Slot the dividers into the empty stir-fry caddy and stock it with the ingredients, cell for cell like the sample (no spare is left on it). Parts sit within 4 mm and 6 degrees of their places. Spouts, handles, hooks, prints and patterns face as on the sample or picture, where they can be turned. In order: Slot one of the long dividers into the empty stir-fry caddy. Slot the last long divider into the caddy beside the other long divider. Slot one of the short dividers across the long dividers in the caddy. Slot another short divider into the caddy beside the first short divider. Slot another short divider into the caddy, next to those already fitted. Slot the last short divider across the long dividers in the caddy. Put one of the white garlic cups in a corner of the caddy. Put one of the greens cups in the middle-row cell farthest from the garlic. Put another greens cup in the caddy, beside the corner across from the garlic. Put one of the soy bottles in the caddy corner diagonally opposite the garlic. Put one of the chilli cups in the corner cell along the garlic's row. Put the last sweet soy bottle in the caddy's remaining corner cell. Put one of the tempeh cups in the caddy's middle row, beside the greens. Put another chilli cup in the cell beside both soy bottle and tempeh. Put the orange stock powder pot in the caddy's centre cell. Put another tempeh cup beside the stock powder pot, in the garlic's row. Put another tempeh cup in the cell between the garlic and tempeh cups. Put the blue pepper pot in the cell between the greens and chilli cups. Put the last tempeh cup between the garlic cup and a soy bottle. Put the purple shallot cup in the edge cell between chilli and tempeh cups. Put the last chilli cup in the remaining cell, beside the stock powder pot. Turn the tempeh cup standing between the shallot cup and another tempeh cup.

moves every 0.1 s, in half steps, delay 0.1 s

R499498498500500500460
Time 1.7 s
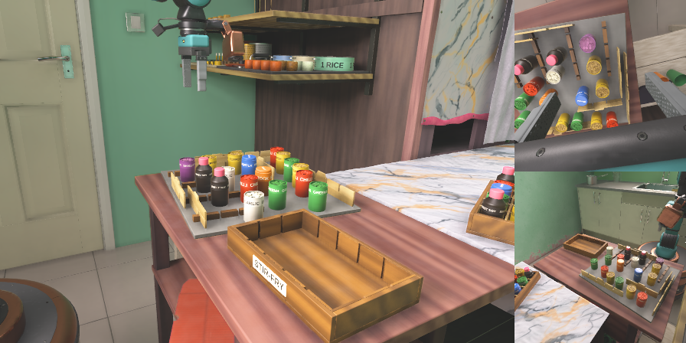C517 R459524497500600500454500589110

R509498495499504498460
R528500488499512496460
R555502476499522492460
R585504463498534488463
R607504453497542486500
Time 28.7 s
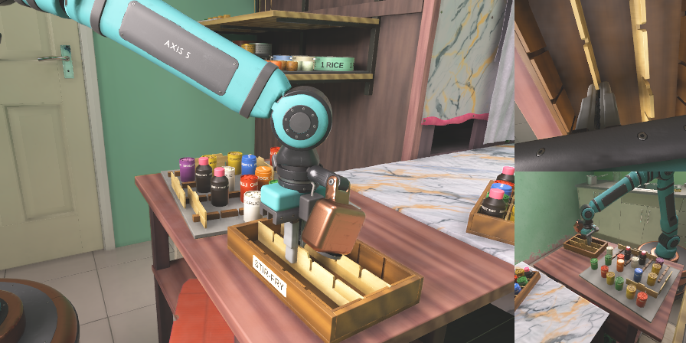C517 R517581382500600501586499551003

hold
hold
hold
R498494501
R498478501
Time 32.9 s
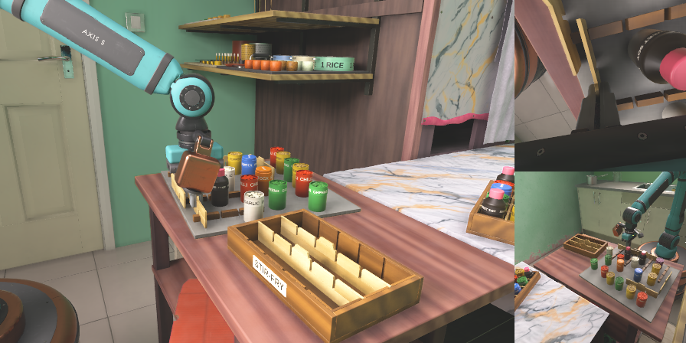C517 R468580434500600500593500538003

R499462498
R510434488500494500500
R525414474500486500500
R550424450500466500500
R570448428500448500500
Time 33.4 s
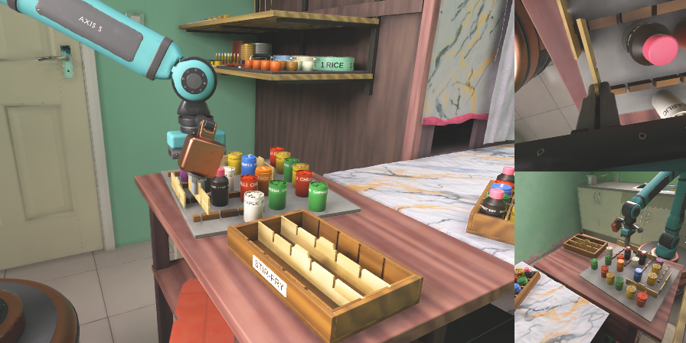C517 R471570431500600500591500542003

R585476412500434500500
R593490403500428500500
R594496401497424499500
R594496401497424499500
R595498402497424499500
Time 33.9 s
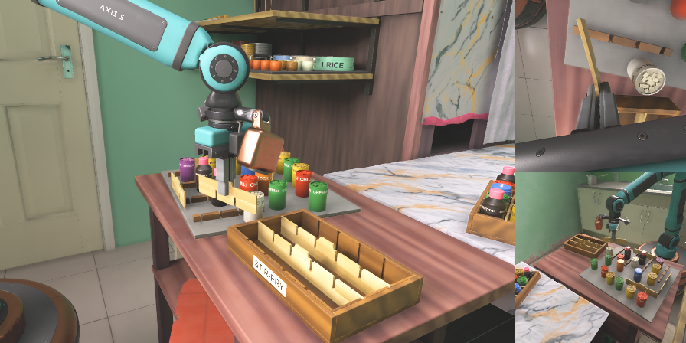C517 R488566414500600500563500578003

R597498402499424498500
R597498402499422498500
R595498402499422498500
R595498402500422500500
R595498402500424500500
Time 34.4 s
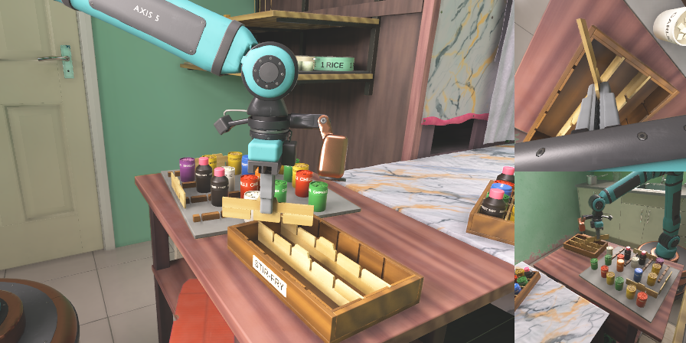C517 R507566394500600500514500599003

R595498402500424500500
R595498402499424498500
R593498403497428499500
R590502408497436499500
R571512426497456499500
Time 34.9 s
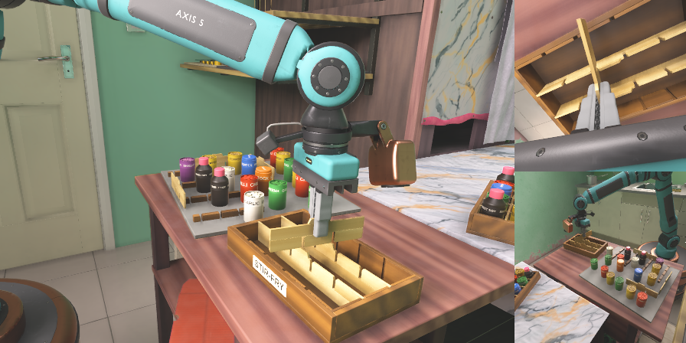C517 R526566374500600500463500593003

R549520448500474500500
R526518472
hold
R502502495499498498500
hold
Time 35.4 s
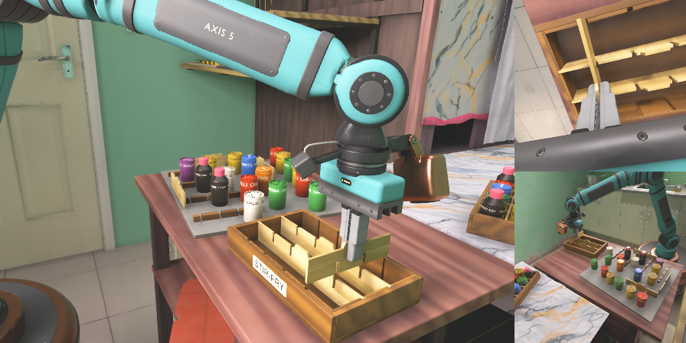C517 R535569365500600500449500586003

hold
hold
R498498501499500503500
R496498501496500508500
R496500501495500510500
R498506501495500510500
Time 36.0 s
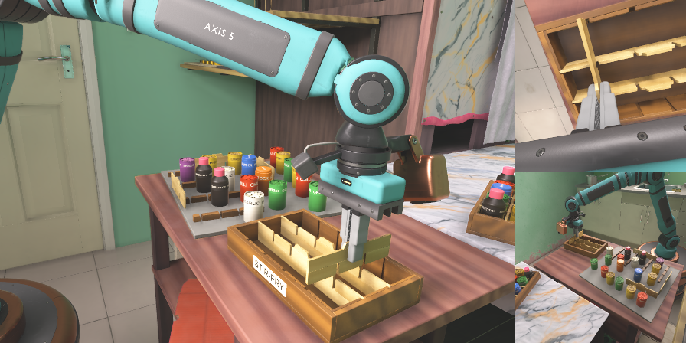C517 R535569365499600499448500586003

R499508503
R503510503499498503500
R503508503501498497500
R501506502502500495500
R498504501
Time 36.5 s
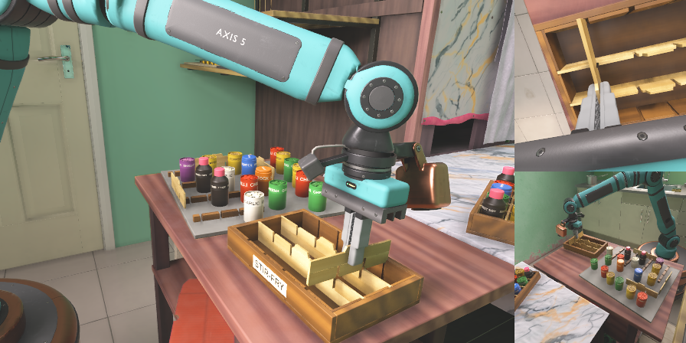C517 R535571365495600497448500585003

R496504501502502495500
R496504501502502495500
R496506499504502494500
R496508499502500495500
R496510499
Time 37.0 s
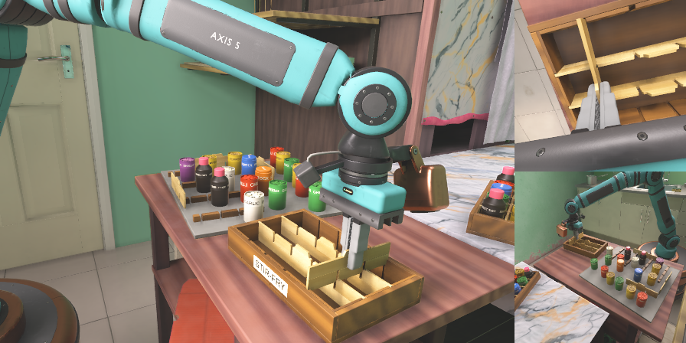C517 R535573365499600499449500586003

R498512501
R498512501
R498512501
R498512501
R498510501
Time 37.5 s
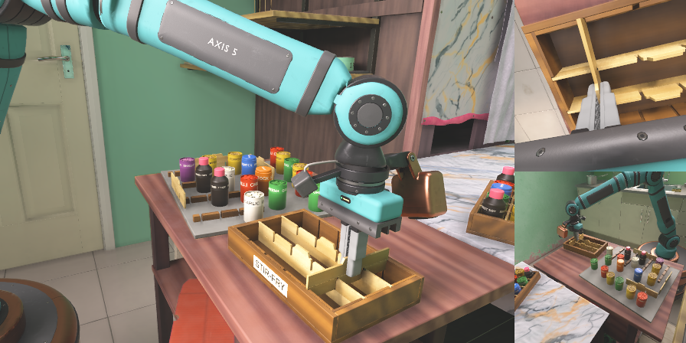C517 R535576365500600500448500586003

R498510501
R498510501
R498512501
R498512501
R498512501
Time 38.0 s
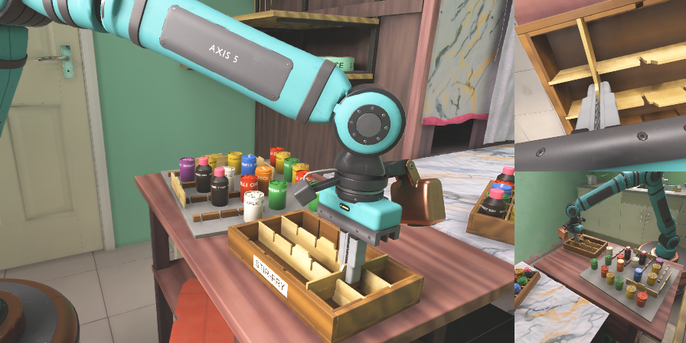C517 R535579365500600500448500586003

R498508501
R496504501
R496502499500500500500
hold
hold
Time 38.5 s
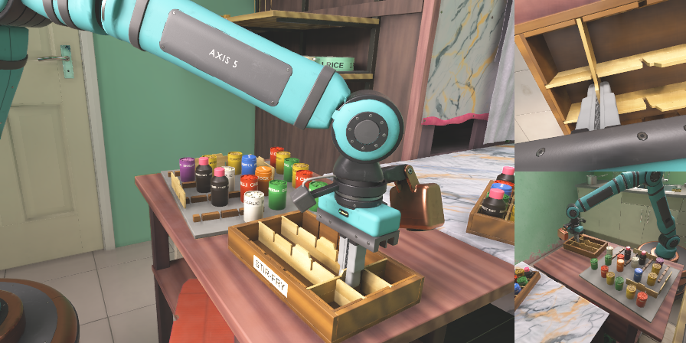C517 R535580365500600500448500586003

hold
R498496501
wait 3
R498496501500500500513
hold
hold
